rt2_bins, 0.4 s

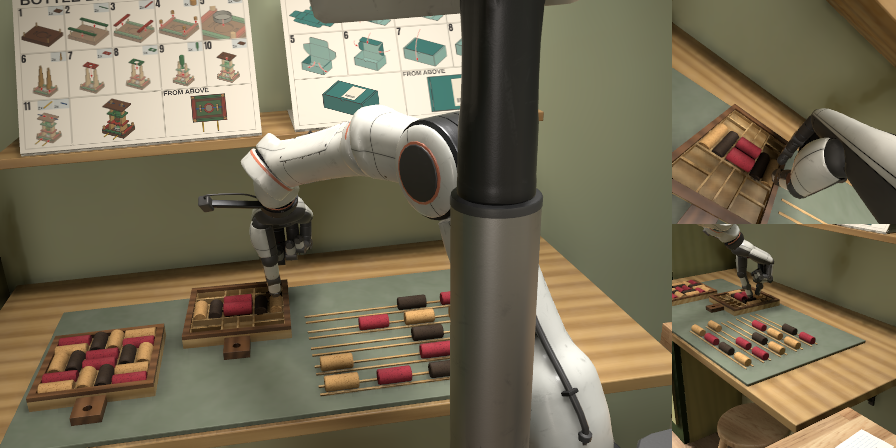R 740 175 75, 0 0 -100, 99 -16 0, 0, tips 21 51 177, 23 82 178, 9 62 105, -14 57 94, -30 56 84. Base. Camera -401 340 629, 90 -23 -36, -27 -96 -6

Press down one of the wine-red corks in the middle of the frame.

0 128 130 132 129 127 165 216 128 115 129 126 141 128 128 128 128 128 128 128 128 128 128 128 128 128
